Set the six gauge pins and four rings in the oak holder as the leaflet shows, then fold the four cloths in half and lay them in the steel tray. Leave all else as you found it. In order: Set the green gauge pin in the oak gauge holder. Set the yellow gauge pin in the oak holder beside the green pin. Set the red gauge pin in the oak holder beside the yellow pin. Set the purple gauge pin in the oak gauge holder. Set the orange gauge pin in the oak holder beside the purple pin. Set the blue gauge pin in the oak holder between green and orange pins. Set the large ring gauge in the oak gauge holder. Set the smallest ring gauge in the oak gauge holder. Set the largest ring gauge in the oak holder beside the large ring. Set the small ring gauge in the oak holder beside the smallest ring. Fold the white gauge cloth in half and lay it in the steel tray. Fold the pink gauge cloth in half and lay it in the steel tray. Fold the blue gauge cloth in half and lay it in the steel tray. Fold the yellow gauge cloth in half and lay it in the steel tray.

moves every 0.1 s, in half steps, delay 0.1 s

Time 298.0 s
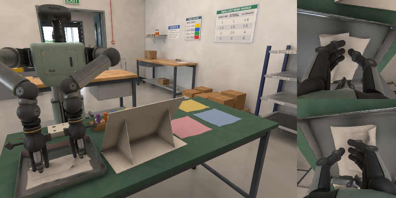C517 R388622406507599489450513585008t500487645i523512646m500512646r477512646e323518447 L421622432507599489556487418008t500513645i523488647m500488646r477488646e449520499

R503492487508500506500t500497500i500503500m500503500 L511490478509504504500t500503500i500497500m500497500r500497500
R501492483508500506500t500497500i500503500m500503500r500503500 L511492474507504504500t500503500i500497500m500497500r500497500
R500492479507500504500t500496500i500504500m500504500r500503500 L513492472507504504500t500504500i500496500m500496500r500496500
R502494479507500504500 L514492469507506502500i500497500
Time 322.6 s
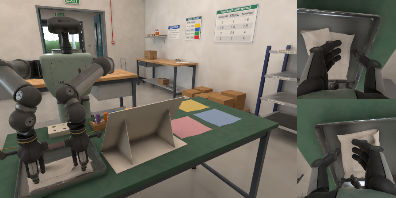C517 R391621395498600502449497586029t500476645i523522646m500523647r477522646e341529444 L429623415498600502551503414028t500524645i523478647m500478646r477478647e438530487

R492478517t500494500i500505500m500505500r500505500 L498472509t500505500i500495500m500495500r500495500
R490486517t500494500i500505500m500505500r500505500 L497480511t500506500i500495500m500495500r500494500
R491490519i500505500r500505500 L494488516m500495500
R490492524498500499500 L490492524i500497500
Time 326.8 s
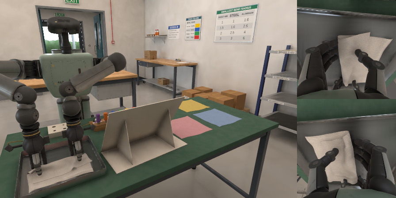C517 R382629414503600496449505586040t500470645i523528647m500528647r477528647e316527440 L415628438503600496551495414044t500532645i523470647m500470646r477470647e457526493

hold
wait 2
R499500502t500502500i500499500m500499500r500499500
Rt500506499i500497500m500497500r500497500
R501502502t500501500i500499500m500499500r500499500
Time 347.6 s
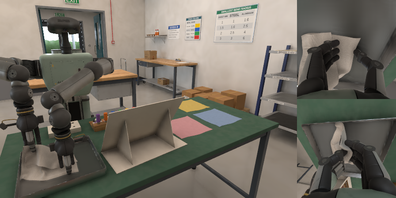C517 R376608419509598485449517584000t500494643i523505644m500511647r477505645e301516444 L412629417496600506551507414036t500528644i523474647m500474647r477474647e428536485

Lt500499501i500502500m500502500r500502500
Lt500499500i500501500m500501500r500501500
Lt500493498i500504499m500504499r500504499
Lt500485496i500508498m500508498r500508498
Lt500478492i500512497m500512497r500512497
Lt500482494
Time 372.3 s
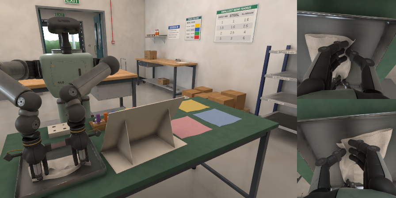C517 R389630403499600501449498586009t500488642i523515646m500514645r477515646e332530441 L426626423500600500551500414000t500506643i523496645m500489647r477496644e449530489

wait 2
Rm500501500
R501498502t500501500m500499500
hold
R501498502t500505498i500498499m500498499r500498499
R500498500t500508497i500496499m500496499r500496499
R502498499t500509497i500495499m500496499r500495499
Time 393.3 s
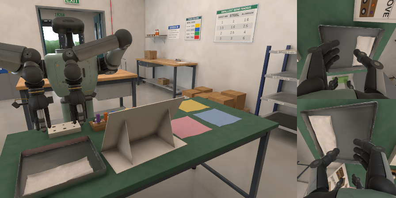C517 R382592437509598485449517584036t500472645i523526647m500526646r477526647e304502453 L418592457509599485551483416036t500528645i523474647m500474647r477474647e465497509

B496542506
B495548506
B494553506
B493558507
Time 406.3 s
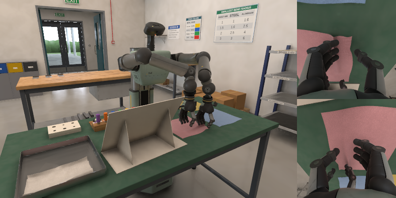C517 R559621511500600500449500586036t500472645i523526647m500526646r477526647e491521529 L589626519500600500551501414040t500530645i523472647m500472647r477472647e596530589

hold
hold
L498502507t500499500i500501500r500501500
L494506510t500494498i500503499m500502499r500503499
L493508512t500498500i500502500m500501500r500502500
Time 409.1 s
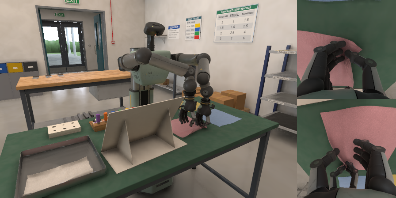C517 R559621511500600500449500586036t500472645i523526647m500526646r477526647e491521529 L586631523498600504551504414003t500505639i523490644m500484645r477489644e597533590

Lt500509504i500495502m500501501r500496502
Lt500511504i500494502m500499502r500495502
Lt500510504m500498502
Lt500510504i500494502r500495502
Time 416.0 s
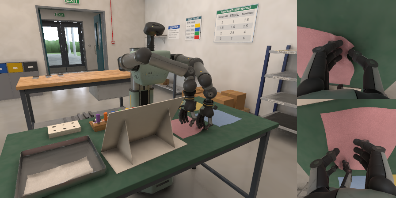C517 R558621511500600500449500586036t500472645i523526647m500526646r477526647e491521529 L587630518495600508551510414015t500514643i523482647m500481647r477482647e584540583

Lt500520505m500502499r500500499
L501510504t500509504i500502499m500503499r500503499
Lt500504502i500502499m500502499r500502499
L501508504t500499500i500504499m500503499r500503499
L500508506500500500500t500496499i500505499m500504499r500504499
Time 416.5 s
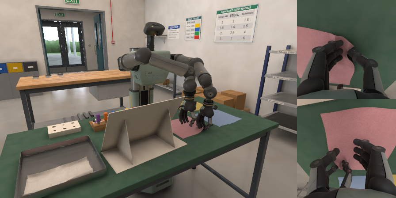C517 R558621511500600500449500586036t500472645i523526647m500526646r477526647e491521529 L587631518495600508551510414011t500513643i523483647m500484646r477483646e584540583

Lt500495499i500506499m500504499r500505499
hold
L498504507m500503499r500503499
L499502504t500497499i500505499
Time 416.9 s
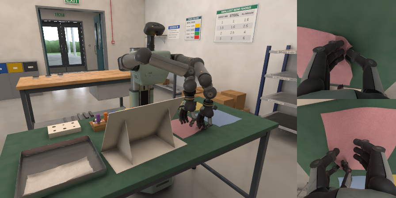C517 R558621511500600500449500586036t500472645i523526647m500526646r477526647e491521529 L587631518495600509551510414003t500509642i523486646m500487645r477488645e585540583

L501500504i500505499m500503500r500502500
L501498504t500498499
L501496504
L499494504t500497499i500504499r500502499
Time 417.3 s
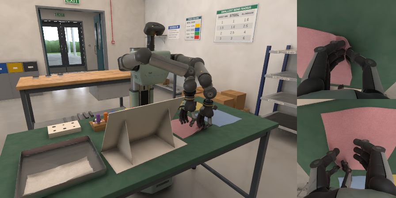C517 R559621511500600500449500586036t500472645i523526647m500526646r477526647e491521529 L587631518495599509551510414001t500508642i523489645m500489646r477490645e585540584

L499494504m500503499
Lr500501500
Lr500501500
hold
Lt500497499
hold
Li500501500
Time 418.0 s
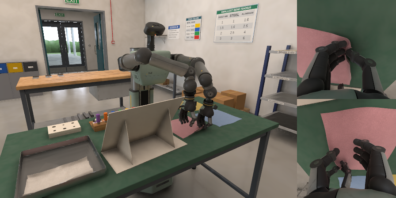C517 R559621511500600500449500586036t500472645i523526647m500526646r477526647e491521529 L587630518495600508551510414000t500507642i523492645m500489646r477491645e585539584

L498498507
L498498509m500504499
Lr500501500
hold
Lt500497499
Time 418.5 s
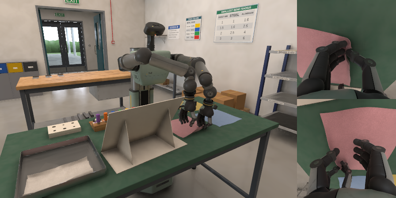C517 R559621511500600500449500586036t500472645i523526647m500526646r477526647e491521529 L587630518495600508551510414000t500507642i523492645m500489646r477492645e586539584

hold
L499498504
L499494504498500499500i500501500e504490501
L500490506495500497500t500496499e517482510
L504488507495500497500e523480508
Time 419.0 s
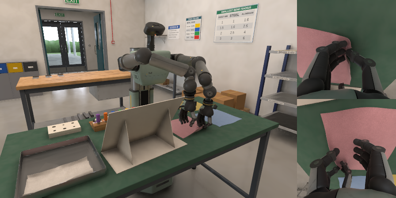C517 R559621511500600500449500586036t500472645i523526647m500526646r477526647e491521529 L587629518496600507551508414000t500507642i523493645m500488646r477492645e587538585

L504486507495500497500r500501500
L502486508495500497500m500505498
L501486504493500498500i500501500
L502490506m500506498r500501500
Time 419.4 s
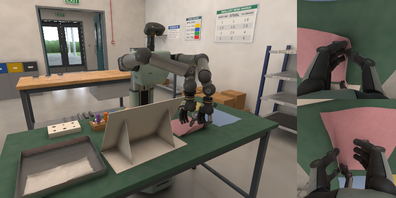C517 R559621511500600500449500586036t500472645i523526647m500526646r477526647e491521529 L588627519498600503551504414000t500506642i523493645m500488646r477493645e593533587

L501492504498500499500
Lt500496498
hold
hold
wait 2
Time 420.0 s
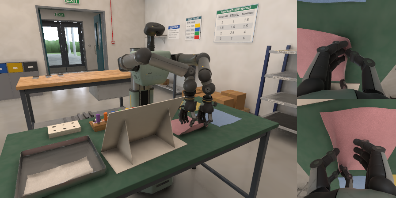C517 R559621511500600500449500586036t500472645i523526647m500526646r477526647e491521529 L588626519499600501551502414000t500506642i523494645m500488646r477494645e596532589

L499498502
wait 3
L501498504
R500500500 L504498505
R501500498 L507498509
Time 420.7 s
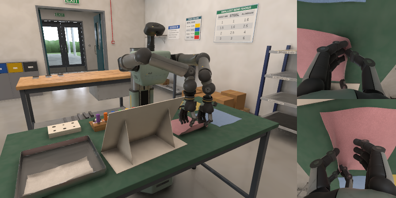C517 R559621511500600500449500586036t500472645i523526647m500526646r477526647e491521529 L588626519499600501551502414000t500506642i523494645m500488646r477494645e595532589

R503500495 L508498512
R504502493502500499500 L510498514
R505502495 L513498515
R504502493501500502500 L513500517
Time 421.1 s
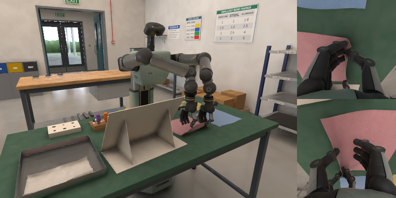C517 R560622509500600501449500586036t500472645i523526647m500526646r477526647e492522529 L591626521499600501551502414000t500506642i523494645m500488646r477494645e598531590

R504502491 L515500517498498499500
R506502492 L515498517
R506502492 L515498517
R504502493 L515498517
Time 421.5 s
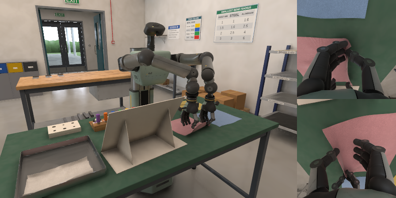C517 R561622507499600501449499586036t500472645i523526647m500526646r477526647e495523530 L594626524500600500551500414000t500506642i523494645m500488646r477494645e603531593

R502502493 L513498515
R503502495502500499500 L510498514
R503502495 L508498512
R501500496 L507498509
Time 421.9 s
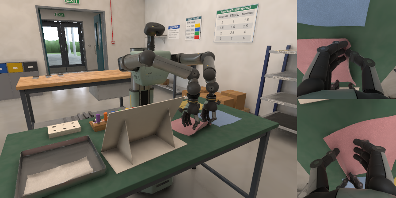C517 R562623505499600502449498586036t500472645i523526647m500526646r477526647e497524531 L597626527500600500551500414000t500506642i523494645m500488646r477494645e607530596

R499500498 L504498507
hold
hold
hold
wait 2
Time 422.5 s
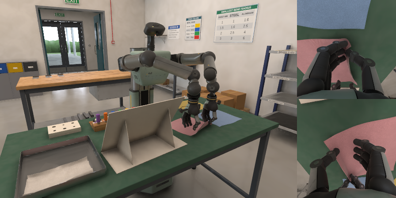C517 R563623504500600502449498586036t500472645i523526647m500526646r477526647e498525532 L598626527500600500551500414000t500506642i523494645m500488646r477494645e608530597

R496498501
hold
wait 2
R501498498498496501500
R507498494498490501500
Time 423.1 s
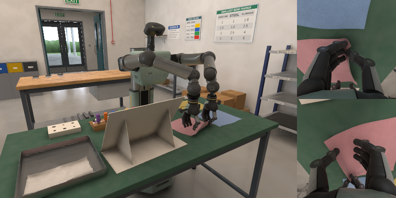C517 R562623504500600502449498586036t500472645i523526647m500526646r477526647e498525531 L598626528500600500551500414000t500506642i523494645m500488646r477494645e608530597

R511498489498484499500
R512500484498480499500
R514500484498476499500
R516500483497476497500
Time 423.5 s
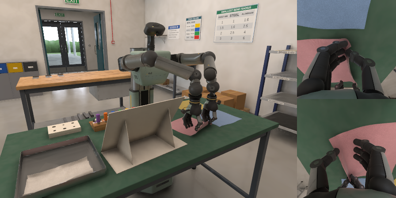C517 R565623501500600500440500580036t500472645i523526647m500526646r477526647e501525534 L598626528500600500551500414000t500506642i523494645m500488646r477494645e608530597

R511500487498482499500
R506500492498488499500e519520509
R503504497
R498508501
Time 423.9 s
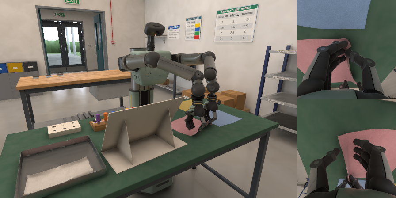C517 R568624498501600499429501570036t500472645i523526647m500526646r477526647e505527536 L598626528500600500551500414000t500506642i523494645m500488646r477494645e608530597

R497512503
R497516503500500500500
R497518503
R497516503
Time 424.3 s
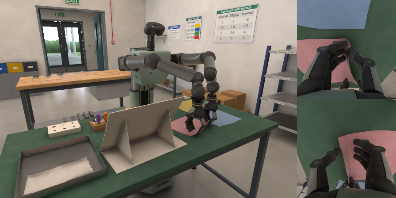C517 R568627498501600499428502570036t500472645i523526647m500526646r477526647e505530535 L598626528500600500551500414000t500506642i523494645m500488646r477494645e608530597

R497512503
R499508502
hold
R497500503
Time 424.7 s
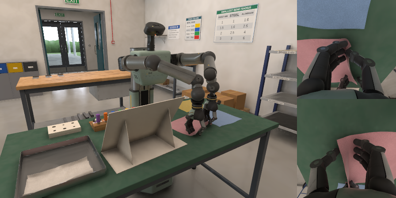C517 R568630498501600499428502570036t500472645i523526647m500526646r477526647e506532535 L598626527500600500551500414000t500506642i523494645m500488646r477494645e608530597

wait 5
Rt500502500i500498500m500499500r500498500
Ri500499500r500499500
Rt500508498i500496499m500497499r500496499
Rt500503500i500497500m500498500r500497500
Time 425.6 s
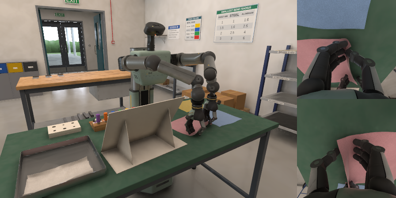C517 R568630498501600499428502570034t500474645i523525647m500526646r477525647e505532535 L598626528500600500551500414000t500506642i523494645m500488646r477494645e608530597

Rt500504499i500498500r500498500
Rt500510497i500494499m500494499r500495499
Rt500501500i500498500m500498500r500498500
Rt500498501i500501500r500501500
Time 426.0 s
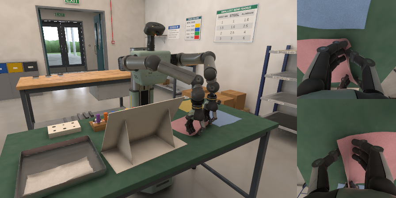C517 R568630498501600499428502570023t500481643i523520646m500522646r477520646e505532535 L598626528500600500551500414000t500506642i523494645m500488646r477494645e608530597

Rt500501500i500499500m500499500r500499500
Rt500499501i500500501m500500501r500500501
Rt500501501i500497501m500497501r500497501
Rt500501500i500499500m500499500r500499500
Rt500510497i500495498m500495498r500495498
Rt500501501i500498500m500498500r500498500
Rt500504499i500497500m500497500r500497500
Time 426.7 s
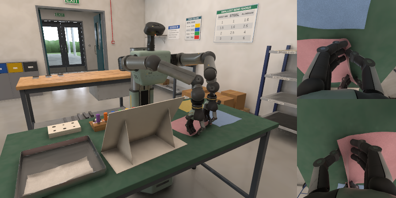C517 R568630498501600499428502570017t500484643i523517646m500518646r477517646e505532535 L598626528500600500551500414000t500506642i523494645m500488646r477494645e608530597

Rt500497502i500501501m500501501r500501501
Rt500499501i500499500m500498500r500499500
Rt500504499i500498499r500498499
Rt500510496i500494498m500495498r500495498
Rt500512495i500494498m500495498r500494498
Rt500496502i500501501m500500501r500501501
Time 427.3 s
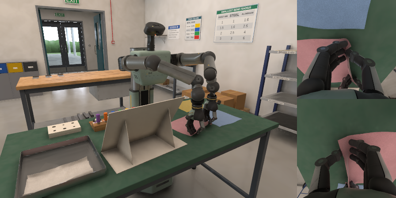C517 R568630498501600499428502570008t500488643i523513645m500514645r477514645e505532535 L598626528500600500551500414000t500506642i523494645m500488646r477494645e608530597

hold
Rt500492503
hold
hold
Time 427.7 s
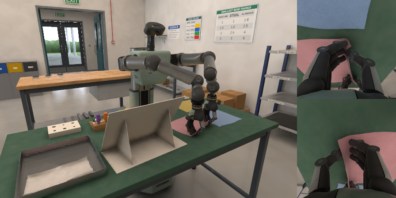C517 R568630498501600499428502570014t500484645i523515646m500516647r477515646e505532535 L598626528500600500551500414000t500506642i523494645m500488646r477494645e608530597

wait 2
Rm500499500
Rt500504499i500498500m500497499r500498500
Rt500501500i500499500m500498500r500499500
Rt500501500
Rt500504498i500498499m500497499r500498499
Rt500508497i500496498m500495498r500496498
Rt500509497i500495499r500495499
Rt500506498i500497499r500497499
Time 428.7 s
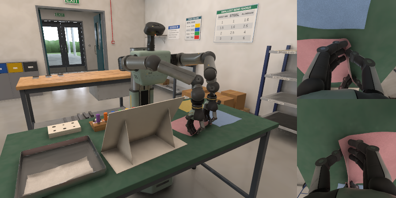C517 R568630498501600499428502570004t500489643i523512645m500511645r477512645e505532535 L598626528500600500551500414000t500506642i523494645m500488646r477494645e608530597

Rt500504499i500498500m500498500r500498500
Rt500503499i500498500m500497500r500498500
hold
R499496502t500503499i500498500r500498500
Rm500496499
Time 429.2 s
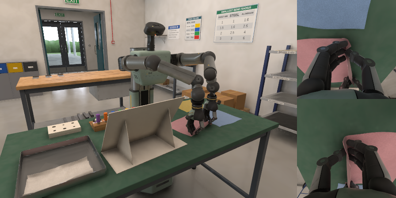C517 R568630498501600499428502570000t500492642i523509645m500510646r477509645e505532535 L598626528500600500551500414000t500506642i523494645m500488646r477494645e608530597

R497496503t500504499
Ri500499500r500499500
hold
Ri500499500m500495499r500499500
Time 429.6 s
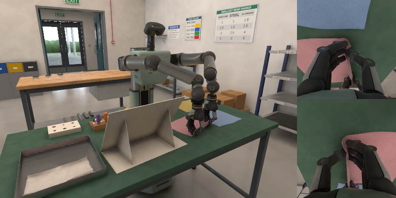C517 R568630498501600499428502570000t500493643i523507645m500510646r477507645e505531535 L598626528500600500551500414000t500506642i523494645m500488646r477494645e608530597

Rt500504499i500499500r500499500
hold
R497496503t500505498i500499500m500494498r500498500
R495492505i500498500 L497496503498500499500
R494488508498502499500t500505498 L495490505
R491482511498504499500 L496484507498500499500
R489476513498506499500t500506498m500493498 L494480510498500499500
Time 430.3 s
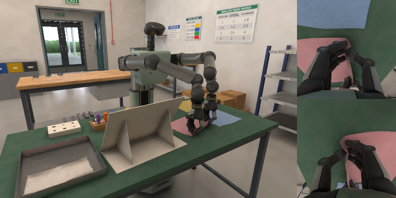C517 R568629498501600498429502570000t500493643i523505645m500510647r477506645e504530535 L598625528500600499551499414000t500506642i523494645m500488646r477494645e609529598

R488472518498506499500 L493476510498500499500
R487468520498506499500r500499500 L493474510495500497500
R485464521497508497500i500499499 L493472512495500497500
R485466521497508497500t500506497m500492497r500499499 L493472512497500497500e503474510
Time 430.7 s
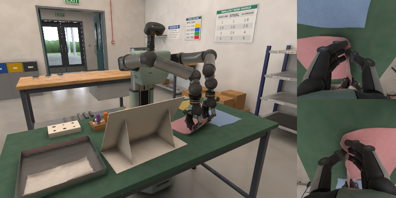C517 R566623502502600496432505573000t500493643i523505645m500510647r477505645e498525532 L597620529502600497551496414000t500506642i523494645m500488646r477494645e611526601

R485464521498508499500 L493472512497500497500e498468507
R485466521498506499500 L493474512498500499500
R489468520497506497500 L493474512496500499500
R488474518498506499500 L493476510
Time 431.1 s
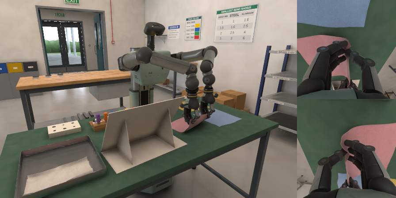C517 R563615506504600493436508577000t500493643i523504644m500510647r477504644e492519530 L595615532504600494551493414000t500506642i523494645m500488646r477494645e613520604

R490474515498506499500 L494480510498500499500
R491480511 L496484507498500499500
R494486508500502500500 L497488505498500499500
R497492505500502500500
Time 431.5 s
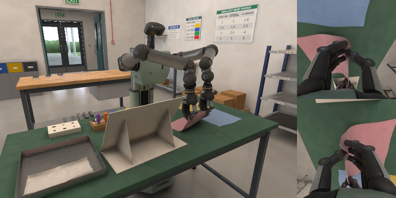C517 R561611509505599491440510579000t500493643i523503644m500510647r477504644e488516529 L594610533505600491551490415000t500506642i523494645m500488646r477494645e615518606

R499496504 L499498502
hold
L497498503
hold
